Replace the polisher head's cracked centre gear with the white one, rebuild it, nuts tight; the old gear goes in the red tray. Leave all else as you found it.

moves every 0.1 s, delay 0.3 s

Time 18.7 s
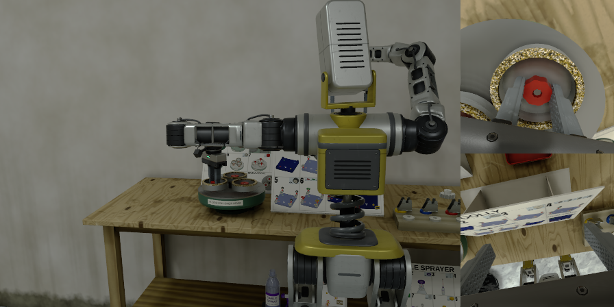C512 R612551677500600500598500483110e650500616 L481617672500600500437500578030e457554604

hold
hold
hold
hold
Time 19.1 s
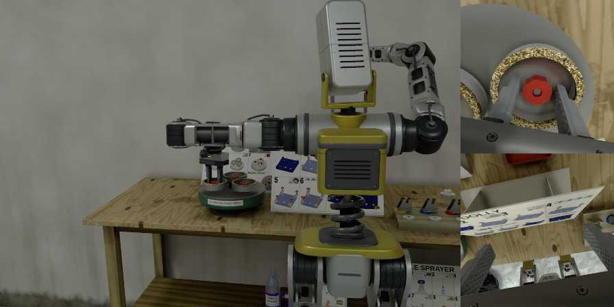C512 R612551677500600500598500483110e650500616 L481616672500600500420500559040e457554604

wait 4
L500501500500523500500
L500501500500546500500
L500500500500554500500
L500500500500555500500
L500500500500555500500
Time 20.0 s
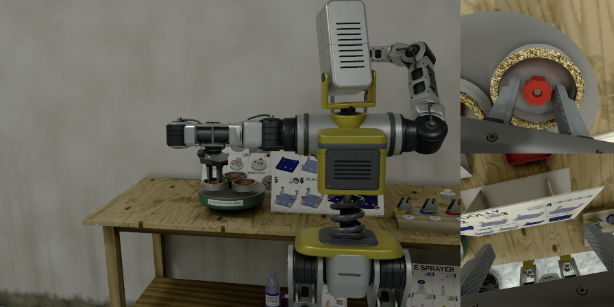C512 R612551677500600500598500483110e650500616 L481617672500600500436500577040e457554604

L500500500500555500500
L500500500499555500500
L500500500499555500500
L500500500500555500500
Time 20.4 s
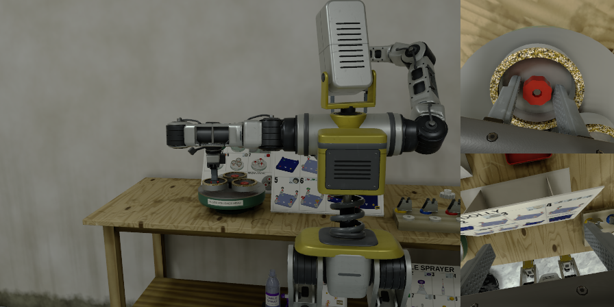C512 R612551677500600500598500483110e650500616 L481617672500600500514500599040e457554604

L500500500500555500500
L500500500500555500500
L500500500500555500500
L500500500500555500500
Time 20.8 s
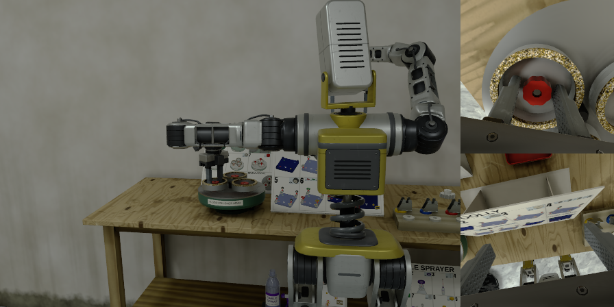C512 R612551677500600500598500483110e650500616 L481617672500600500583500556040e457554604

L500500500500555500500
L500500500500555500500
L500500500500555500500
L500500500500555500500
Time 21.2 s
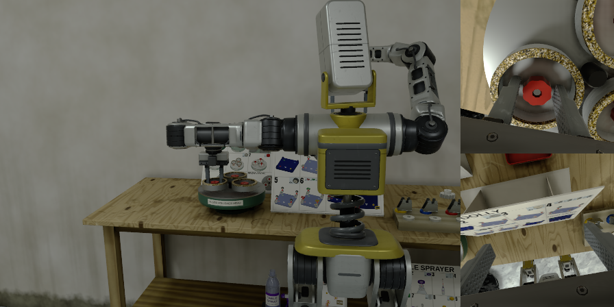C512 R612551677500600500598500483110e650500616 L481617672500600500597500477040e457554604

L500500500500555500500
L500500500500555500500
L500500500500555500500
L500500500500555500500
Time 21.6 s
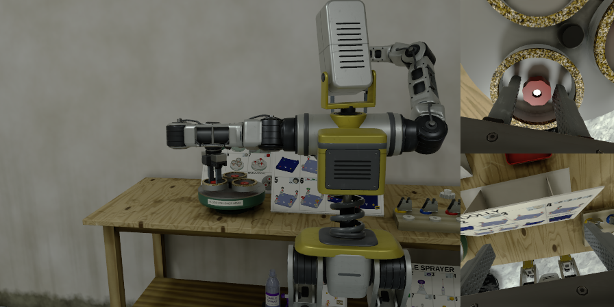C512 R612551677500600500598500483110e650500616 L481617672500600500548500412040e457554604

L500500500500554500500
L500500500500554500500
L500500500500555500500
L500500500500555500500
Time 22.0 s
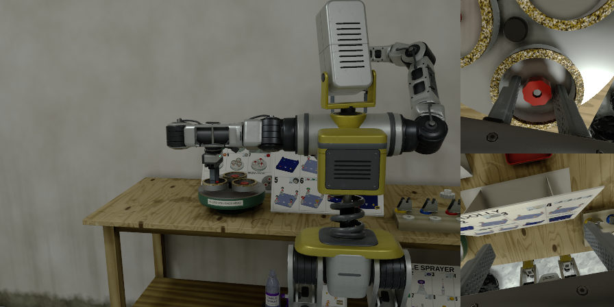C512 R612551677500600500598500483110e650500616 L481617672500600500477500403040e457555604

L500500500500552500500
L500500500500536500500
L500500500500519500500
L500500500500508500500
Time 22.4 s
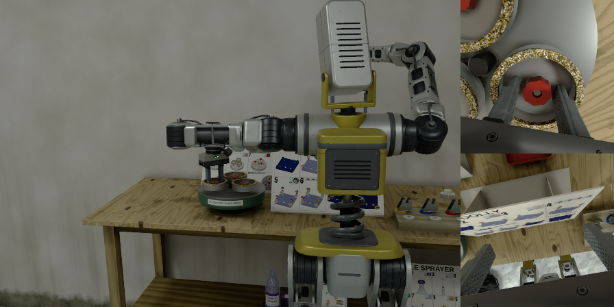C512 R612551677500600500598500483110e650500616 L481617672500600500413500451040e457555604

hold
hold
L500500500500499500460
hold
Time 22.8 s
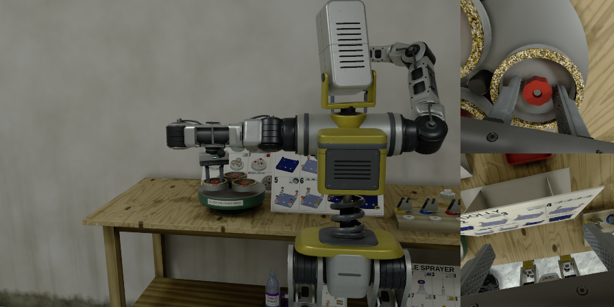C512 R612551677500600500598500483110e650500616 L481617672500600500401500486040e457555604

hold
hold
hold
hold
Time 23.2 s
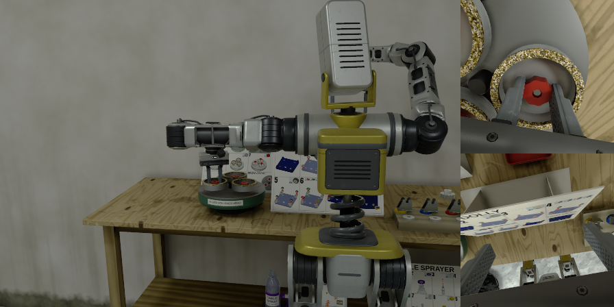C512 R612551677500600500598500483110e650500616 L481617672500600500401500485030e457555604

L500500500500477500500
L500500500500454500500
L500500500500446500500
L500500500500445500500
L500500500500445500500
L500500500500445500500
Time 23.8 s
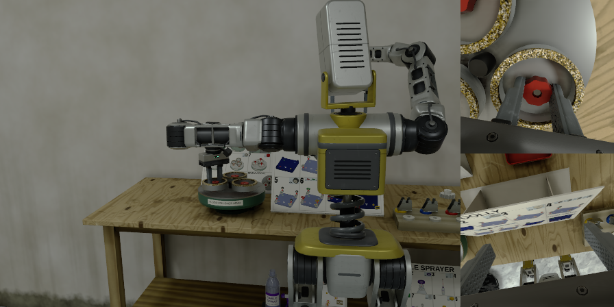C512 R612551677500600500598500483110e650500616 L481617672500600500417500444030e457555604

L500500500500445500500
L500500500500445501500
L500500500500445501500
L500500500500445500500
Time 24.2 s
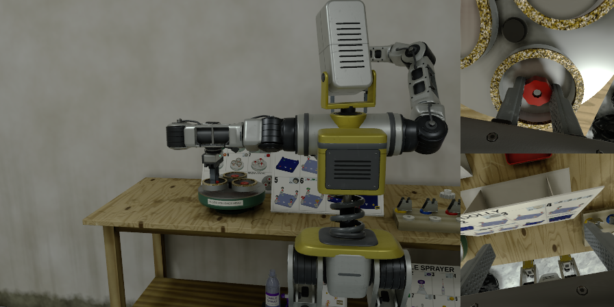C512 R612551677500600500598500483110e650500616 L481617672500600500485500401030e457555604

L500500500500445500500
L500500500500445500500
L500500500500445500500
L500500500500445500500
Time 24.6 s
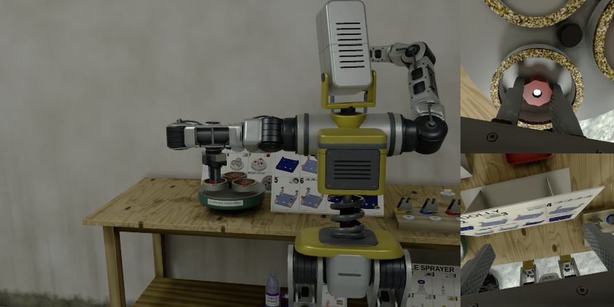C512 R612551677500600500598500483110e650500616 L481617672500600500563500423030e457555604

L500500500500445500500
L500500500500445500500
L500500500500445500500
L500500500500445500500
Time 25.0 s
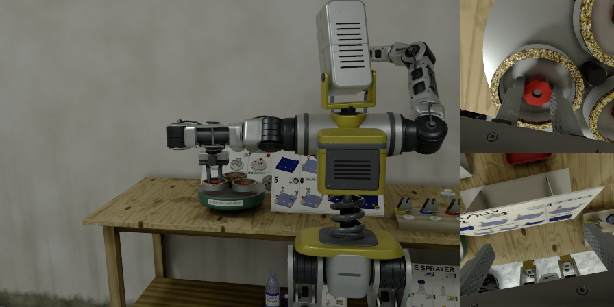C512 R612551677500600500598500483110e650500616 L481617672500600500600500495030e457555604

L501500500500445501500
L501500500500445501500
L501500500500445500500
L501500500500445500500
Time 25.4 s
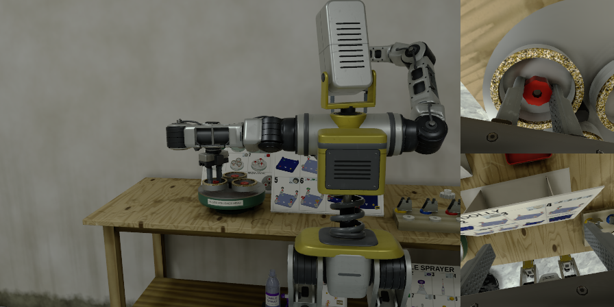C512 R612551677500600500598500483110e650500616 L481617672500600500571500571030e457555604

L501500500500445500500
L501500500500445500500
L501500500500445500500
L501500500500448500500
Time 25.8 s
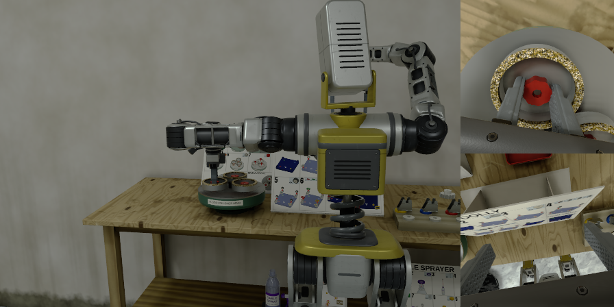C512 R612551677500600500598500483110e650500616 L481616672500600500495500600030e457555604

L501500500500464500500
L501500500500481500510
L501500500500492500500
L500500500
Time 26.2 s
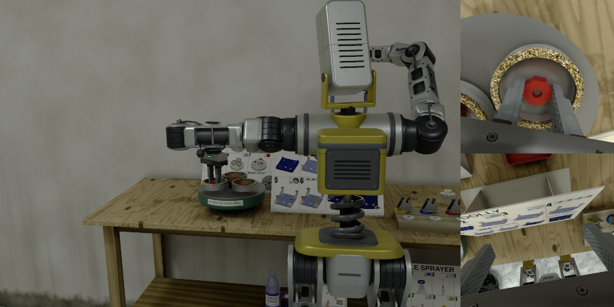C512 R612551677500600500598500483110e650500616 L481616672500600500427500568030e457555604

hold
hold
hold
L500500500500523500500
L500500500500547500500
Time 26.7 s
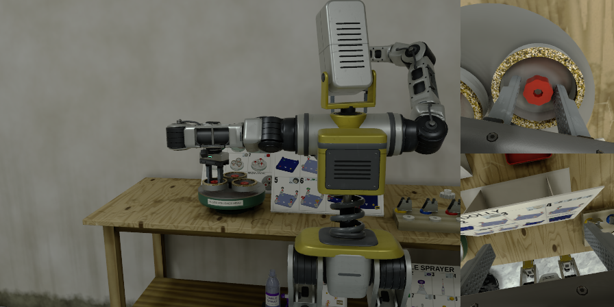C512 R612551677500600500598500483110e650500616 L481616672500600500419500559040e457556604

L500500500500555500500
L500500500500555500500
L500500500500555500500
L500500500500555500500
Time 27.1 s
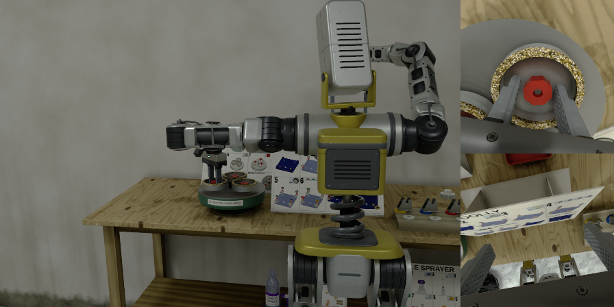C512 R612551677500600500598500483110e650500616 L481616672500600500444500583040e457556604

L500500500500555500500
L500500500500555500500
L500500500499555500500
L500500500499555500500
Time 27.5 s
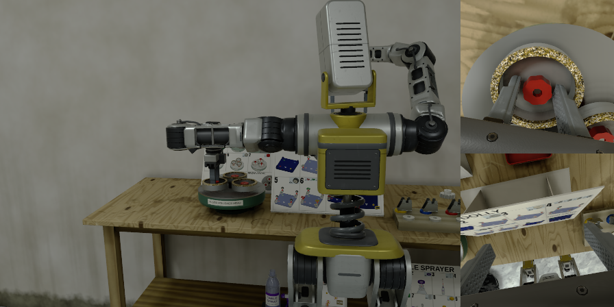C512 R612551677500600500598500483110e650500616 L481616672500600500534500594040e457556604

L500500500500555500500
L500500500500554500500
L500500500500554500500
L500500500500555500500
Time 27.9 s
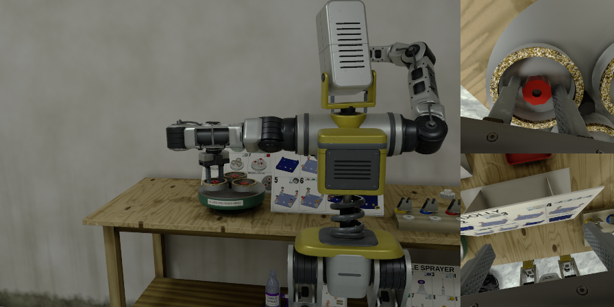C512 R612551677500600500598500483110e650500616 L481616672500600500593500538040e457556604

L500500500500555500500
L500500500500555500500
L500500500500555500500
L500500500500555500500
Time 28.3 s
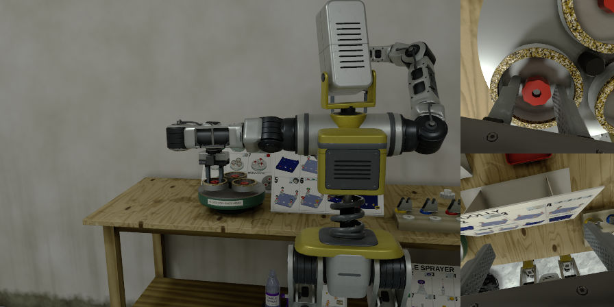C512 R612551677500600500598500483110e650500616 L481616672500600500590500457040e457556604

L500500500500555500500
L500500500500555500500
L500500500500555500500
L500500500500555500500
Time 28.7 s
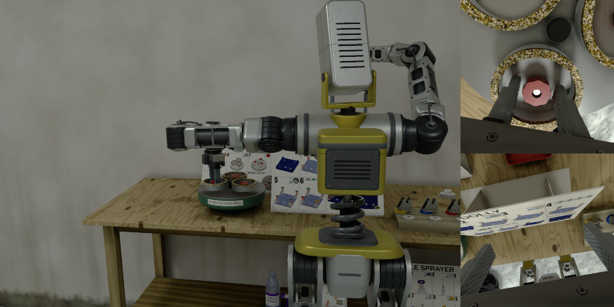C512 R612551677500600500598500483110e650500616 L481616672500600500529500404040e457556604

L500500500500555500500
L500500500500555500500
L500500500500555500500
L500500500500552500500
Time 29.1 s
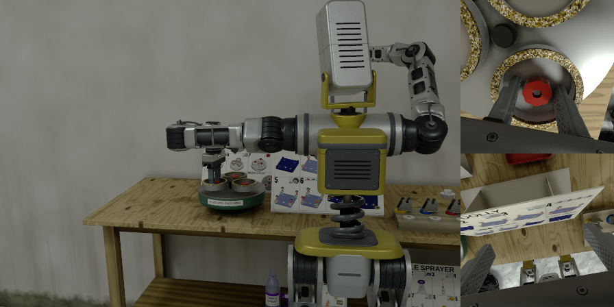C512 R612551677500600500598500483110e650500616 L481616672500600500449500414040e457556604

L500500500500536500500
L500500500500519500500
hold
hold
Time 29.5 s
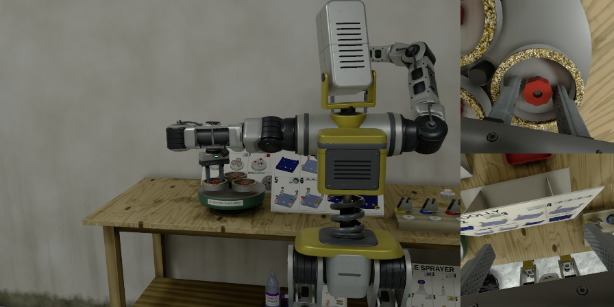C512 R612551677500600500598500483110e650500616 L481616672500600500405500469040e457556604

L500500500500500500500
L500500500500500500460
hold
hold
hold
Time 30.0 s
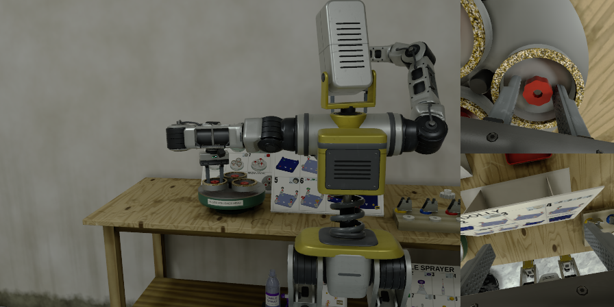C512 R612551677500600500598500483110e650500616 L481616672500600500401500485040e457556604

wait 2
L500500500500477500500
L500500500500454500500
L500500500500446500500
L500500500500445500500
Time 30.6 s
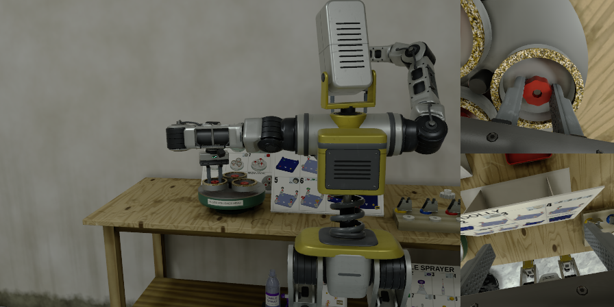C512 R612551677500600500598500483110e650500616 L481616672500600500401500485030e457556604

L500500500500445500500
L500500500500445500500
L500500500500445500500
L500500500500445500500
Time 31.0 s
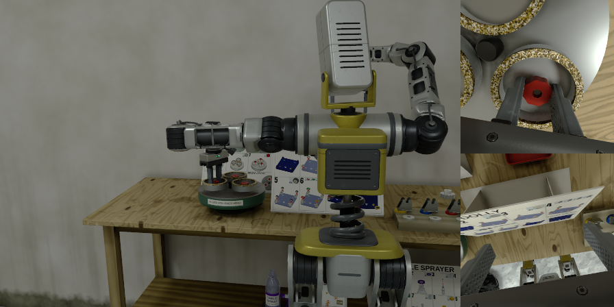C512 R612551677500600500598500483110e650500616 L481616672500600500438500421030e457556604

L500500500500445500500
L500500500500445500500
L500500500500445501500
L500500500500445501500
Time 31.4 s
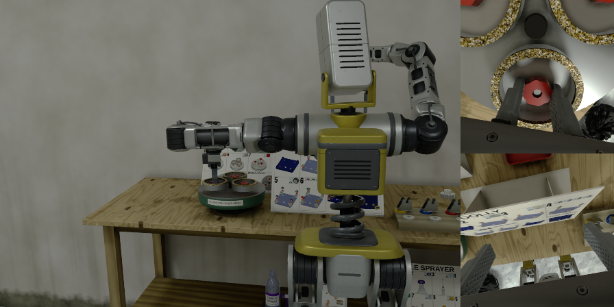C512 R612551677500600500598500483110e650500616 L481616672500600500516500401030e457556604

L500500500500445500500
L500500500500445500500
L500500500500445500500
L500500500500445500500
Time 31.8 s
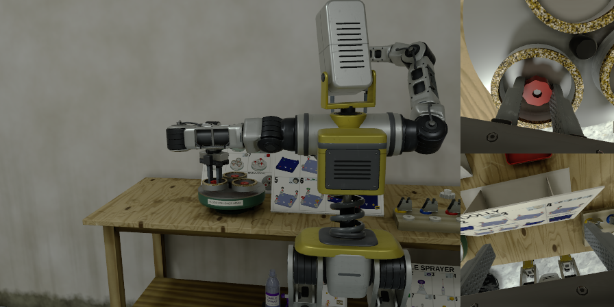C512 R612551677500600500598500483110e650500616 L481616672500600500584500446030e457557604

L500500500500445500500
L500500500500445500500
L501500500500444500500
L501500500500444500500
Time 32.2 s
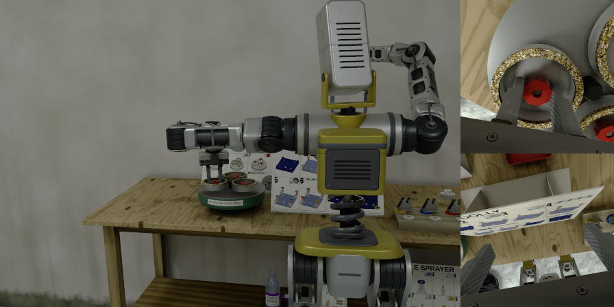C512 R612551677500600500598500483110e650500616 L481616672500600500597500526030e457557604

L501500500500445500500
L501500500500446500500
L501500500500445500500
L501500500500445500500
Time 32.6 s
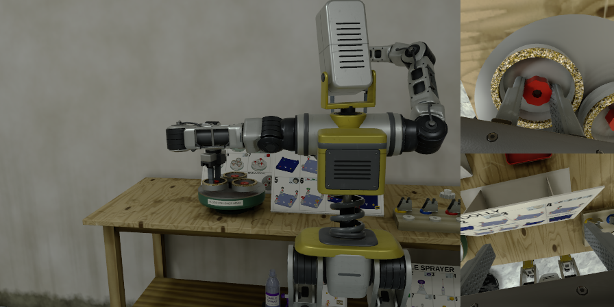C512 R612551677500600500598500483110e650500616 L481616672500600500545500589030e457557604

L501500500500445500500
L501500500500448500500
L501500500500464500500
L501500500500481500510
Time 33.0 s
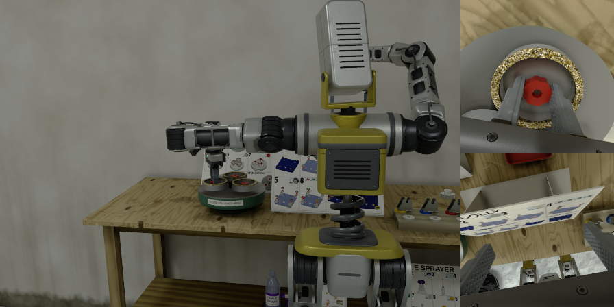C512 R612551677500600500598500483110e650500616 L481616672500600500465500594030e457557604

hold
L500500500500498500500
hold
hold
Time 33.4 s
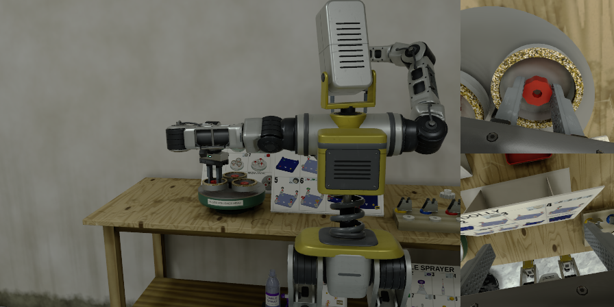C512 R612551677500600500598500483110e650500616 L481616672500600500421500561041e457557604

hold
L500500500500522500500
L500500500500543500500
L500500500500550500500
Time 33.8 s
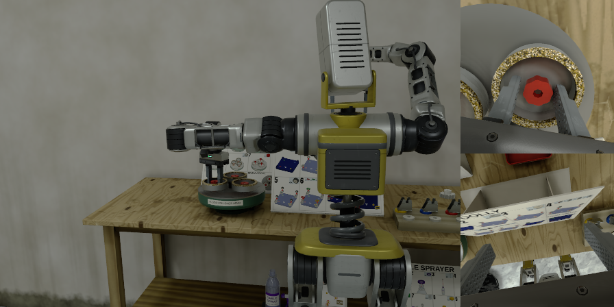C512 R612551677500600500598500483110e650500616 L481616672500600500420500559040e457557604

L500500500500551500500
L500500500500551500500
L500500500500551500500
L500500500500551500500
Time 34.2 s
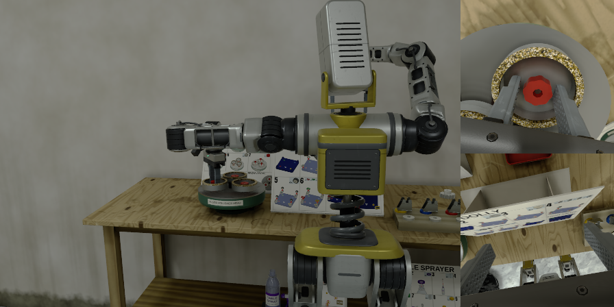C512 R612551677500600500598500483110e650500616 L481616672500600500468500595040e457557604

L500500500500551500500
L500500500500551500500
L500500500500551500500
L500500500500551500500
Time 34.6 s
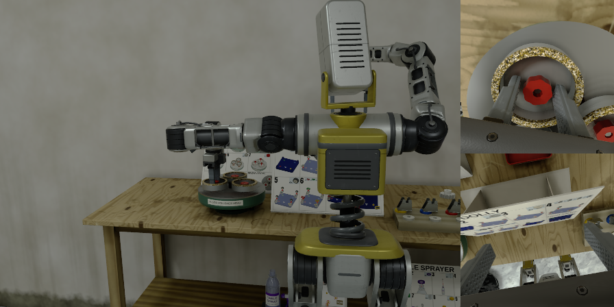C512 R612551677500600500598500483110e650500616 L481616672500600500543500590040e457557603

L500500500500551500500
L500500500500550501500
L500500500500550501500e500498502
L500500500499551500500
